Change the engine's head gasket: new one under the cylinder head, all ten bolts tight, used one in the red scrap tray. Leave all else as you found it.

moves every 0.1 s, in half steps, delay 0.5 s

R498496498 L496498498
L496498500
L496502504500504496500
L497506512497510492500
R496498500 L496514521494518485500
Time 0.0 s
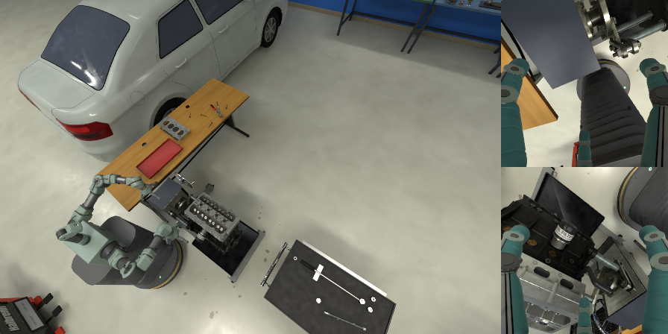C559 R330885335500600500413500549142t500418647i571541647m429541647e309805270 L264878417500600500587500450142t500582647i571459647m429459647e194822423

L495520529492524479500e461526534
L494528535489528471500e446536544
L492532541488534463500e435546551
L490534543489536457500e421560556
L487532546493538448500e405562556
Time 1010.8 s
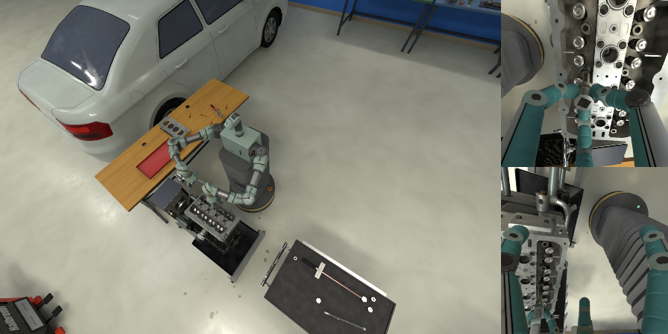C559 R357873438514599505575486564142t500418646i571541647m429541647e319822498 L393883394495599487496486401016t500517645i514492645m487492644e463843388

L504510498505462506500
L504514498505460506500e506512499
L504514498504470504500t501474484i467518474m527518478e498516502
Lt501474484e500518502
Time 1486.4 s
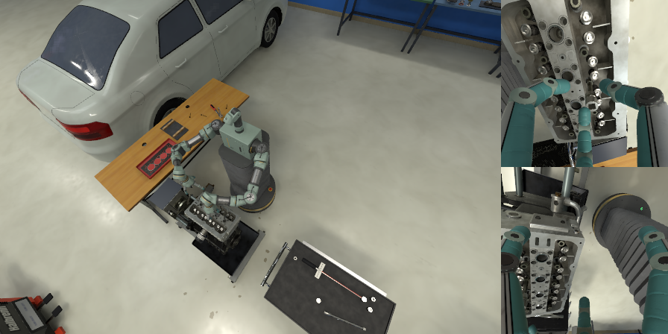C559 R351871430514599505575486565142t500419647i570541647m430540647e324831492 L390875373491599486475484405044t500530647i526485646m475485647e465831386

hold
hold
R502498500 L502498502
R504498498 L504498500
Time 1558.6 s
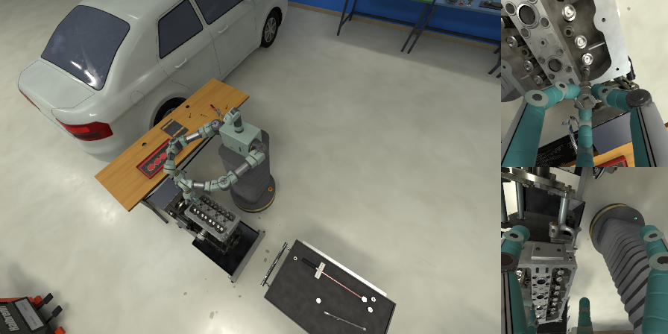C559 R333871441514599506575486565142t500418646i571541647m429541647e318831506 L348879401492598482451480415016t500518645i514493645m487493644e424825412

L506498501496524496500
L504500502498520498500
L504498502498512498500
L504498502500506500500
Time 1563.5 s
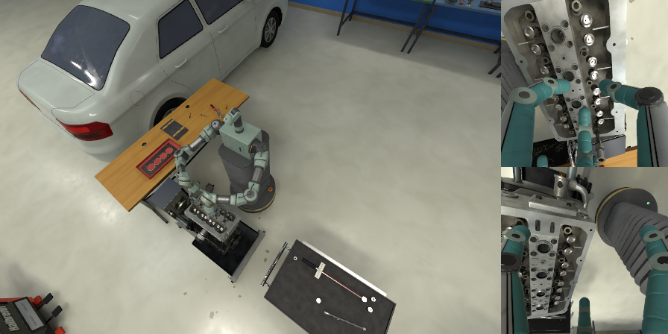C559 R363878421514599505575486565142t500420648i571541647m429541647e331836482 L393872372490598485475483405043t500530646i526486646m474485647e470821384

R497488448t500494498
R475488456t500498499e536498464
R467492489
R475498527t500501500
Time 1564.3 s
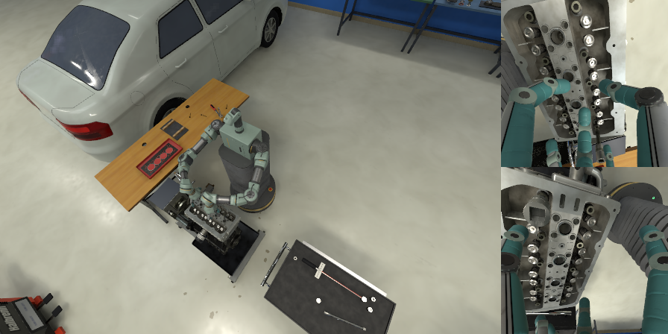C559 R365876404514599506575485565142t500417646i571541647m429541647e342833469 L393873371490598485475483405043t500530646i526486646m474485647e469821384

R506506560t500508504
R528506553t500508503
R530506535t500502501
R518502516t500499500
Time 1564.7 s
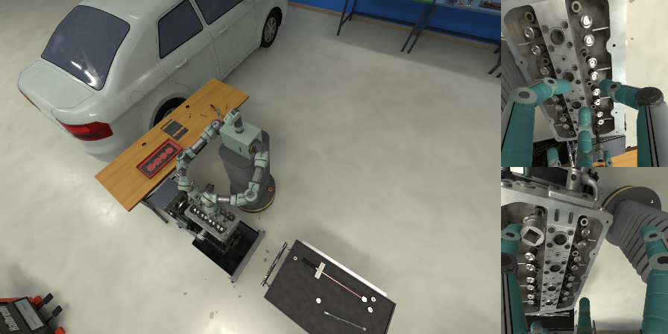C559 R361877411513599505575486565142t500412644i571541647m429541647e337835474 L393873371490598485475483405043t500530646i526486646m474485647e470821384

Rt500498499
hold
hold
hold
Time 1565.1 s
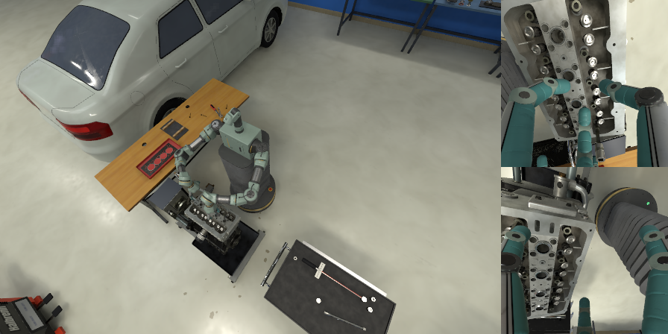C559 R362878421514599505575486565142t500420647i571541647m429541647e331836482 L393872372490598485475483405043t500530646i526486646m474485647e470821384

hold
L500496504
R500496502
hold
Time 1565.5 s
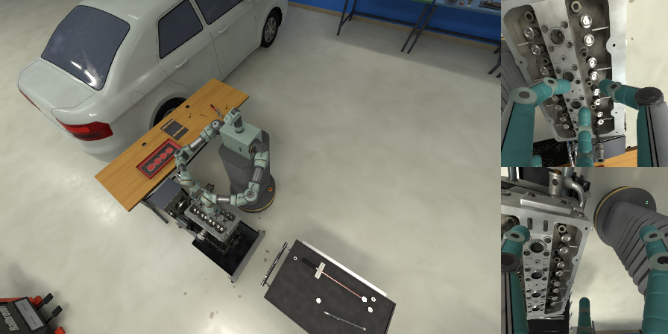C559 R363879422514599506575486565142t500418647i571541647m429541647e331837483 L393873371490598485475483405043t500530646i526486646m474485647e469821384

hold
hold
R501494476
R503490449
R511488432
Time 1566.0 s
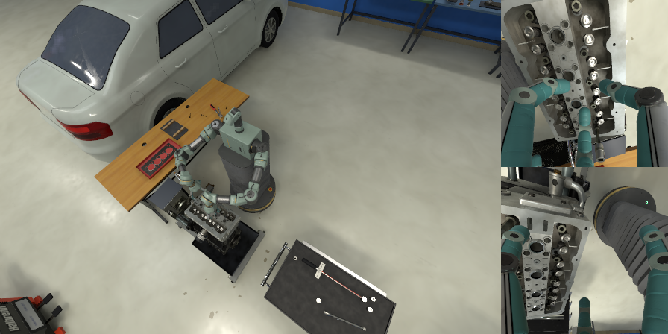C559 R363879422514599506575486565142t500418647i571541647m429541647e331837483 L393872372490598485475483405043t500530646i526486646m474485647e469821384

R517490436
R517490434t500493498
R501492434t500485495
R485498475t500484495
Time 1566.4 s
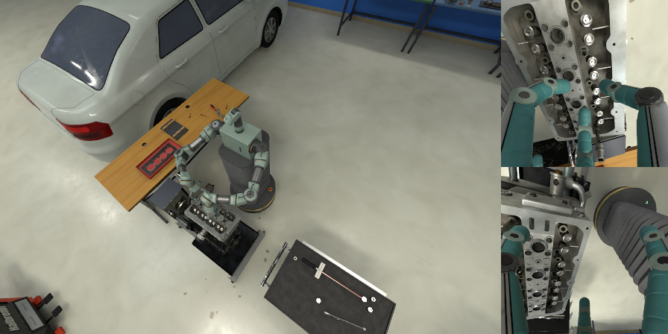C559 R363878420514599506575486565142t500418647i571541647m429541647e331837482 L393872372490598485475483405043t500530646i526486646m474485647e469821384

R481502528t500495498e480514524
R477502567t500501500e457520549
R476500575t500504501
R490504573
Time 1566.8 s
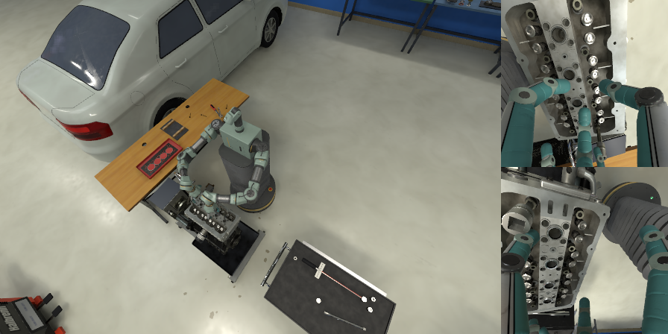C559 R365877407514599506575485564142t500420648i571541647m429541647e341834470 L393872372490598485475483405043t500530646i526486646m474485647e469821384

R507508568t500510505
R518504522t500509504
R519496472t500503501
R522490437t500499500
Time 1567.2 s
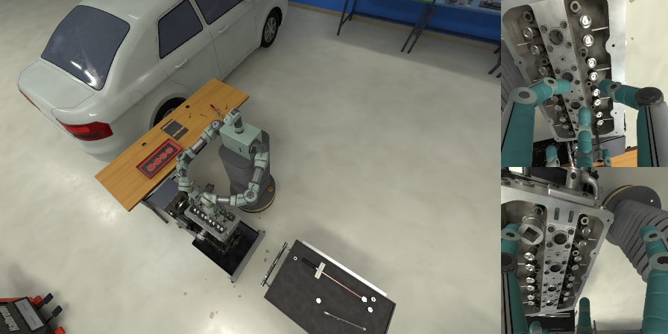C559 R361877413513599505575487565142t500409643i571541647m429541647e335836476 L393873371490598485475483405043t500530646i526486646m474485647e469821384

R523490433t500498499
R515488434t500493497
R499490436t500486495
R484496478t500486495
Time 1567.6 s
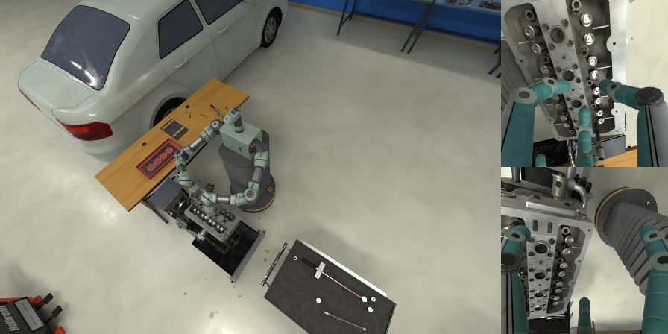C559 R362878420514599505575486565142t500420647i571541647m429541647e331837482 L393872372490598485475483405043t500530646i526486646m474485647e469821384

R481500528t500496499
R477502565t500501501
R475502573t500503501
R489504571e463520550
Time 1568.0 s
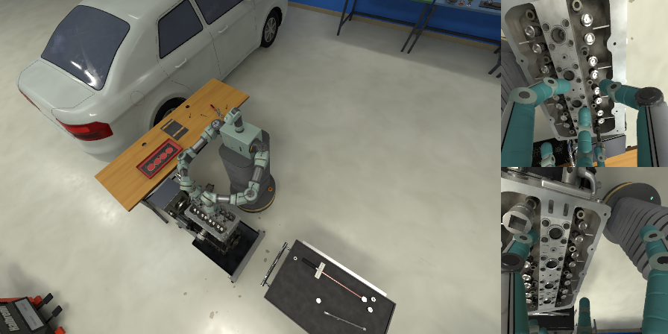C559 R366877409514599506575485564142t500423648i571541647m429541647e339835473 L393872372490598485475483405043t500530646i526486646m474485647e469821384

R507508568t500510504
R521502524t500509503
R519496472t500503501
R522492439t500499500
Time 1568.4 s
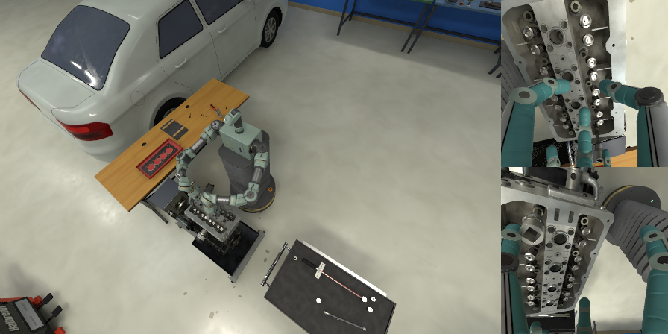C559 R361877412513599505575487565142t500410643i571541647m429541647e335835476 L393873371490598485475483405043t500530646i526486646m474485647e469821384

R523490433
R515488432
R499488434t500485495
R483496476t500485494
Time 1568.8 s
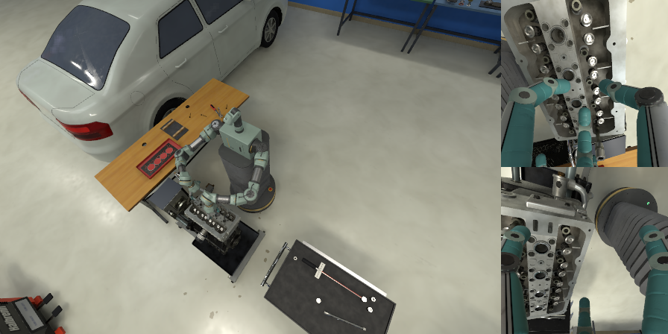C559 R363878419514599505575486565142t500420647i571541647m429541647e333837480 L393872372490598485475483405043t500530646i526486646m474485647e469821384

R481500530t500495498
R477502567t500501500
R475502573
R489504571t500505502
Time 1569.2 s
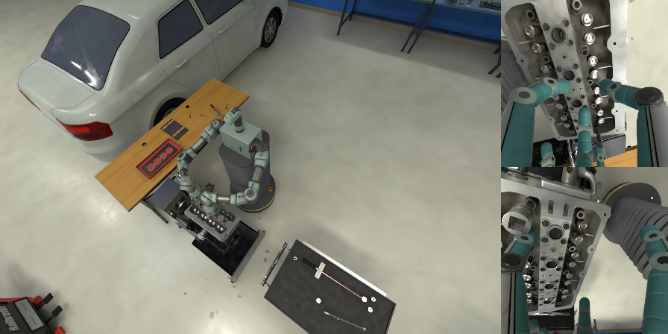C559 R365877407514599506575485564142t500420648i571541647m429541647e341835470 L393872372490598485475483405043t500530646i526486646m474485647e469821384

R509508565t500510505e472520541
R521502524t500509504
R519496472t500503501
R520492440t500499500
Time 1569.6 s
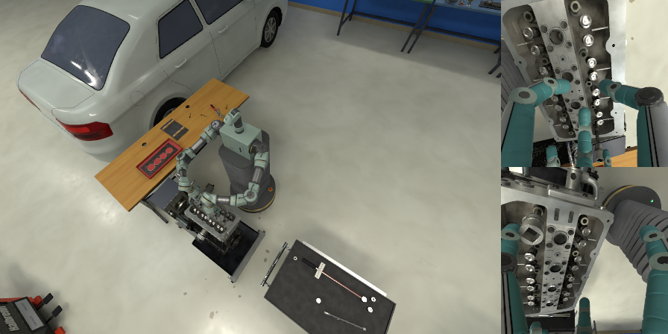C559 R361877413513599505575487565142t500409643i571541647m429541647e335835476 L393873371490598485475483405043t500530646i526486646m474485647e469820384

R523492433t500498499
R515488434t500493497
R499488434t500486495
R483496476t500486495
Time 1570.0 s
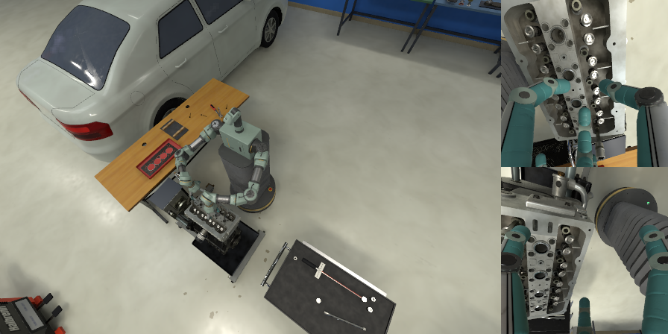C559 R363878419514599505575486565142t500420648i571541647m429541647e333837480 L393872372490598485475483405043t500530646i526486646m474485647e469820384

R481502528t500496499
R477502565t500501500
R476502575t500503501
R490504573
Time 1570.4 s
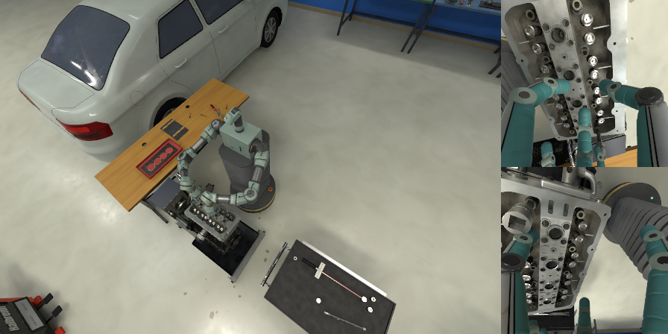C559 R365877407514599506575485564142t500420647i571541647m429541647e341835470 L393872372490598485475483405043t500530646i526486646m474485647e469821384

R507510568t500510504
R521504524t500509504e499514506
R519496472t500502501e529504465
R522490439e548498441
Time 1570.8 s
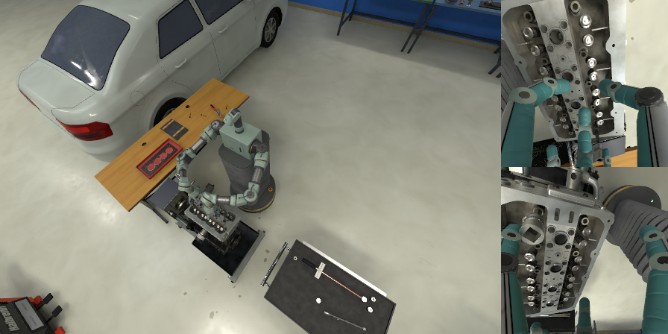C559 R362878411513599506575486565142t500411644i571541647m429541647e338835474 L393873371490598486475483405043t500530646i526486646m474485647e469821384

R523490433t500498499
R515488432t500493497
R499488434t500485495
R484496478t500485495
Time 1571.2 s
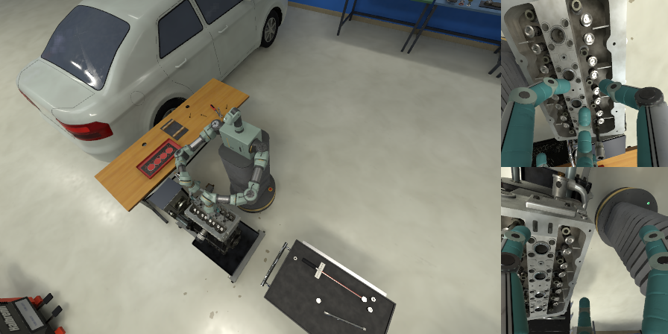C559 R363879419514599505575486565142t500420648i571541647m429541647e333837480 L393872372490598485475483405043t500530646i526486646m474485647e469820384

R481500528t500495498
R477502565t500501500
R475502573t500504501
R490506573
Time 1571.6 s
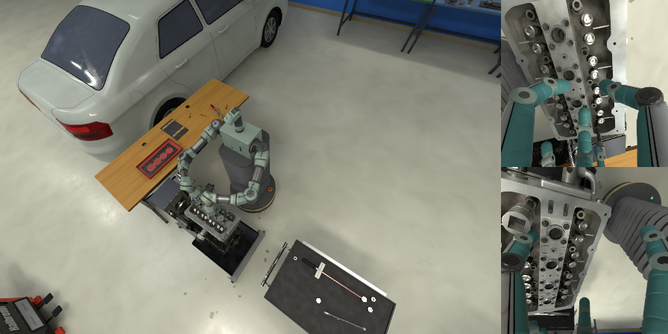C559 R366877409514599506575485564142t500424649i571541647m429541647e339836473 L393872372490598485475483405043t500530646i526486646m474485647e469821384

R505510572t500510505
R515506551t500509504
Rt500502501
hold
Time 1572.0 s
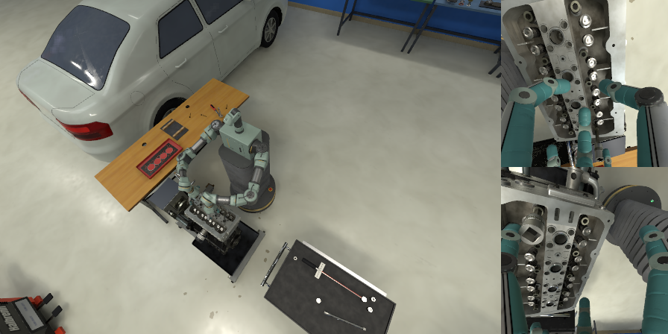C559 R362878411513599505575486565142t500411643i571541647m429541647e338836474 L393873371490598486475483405043t500530646i526486646m474485647e469821384

Rt500498499
R500498502
R502496500
R506494477
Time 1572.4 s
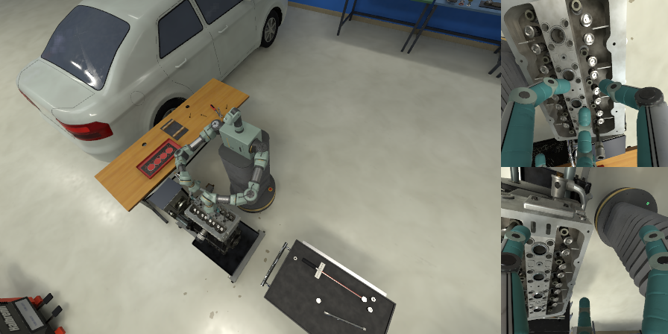C559 R362879422514599505575486565142t500420648i571541647m429541647e331837483 L393872372490598485475483405043t500530646i526486646m474485647e469821384

R513490450
R519490434e552500436
R523488433
R519488432t500494498
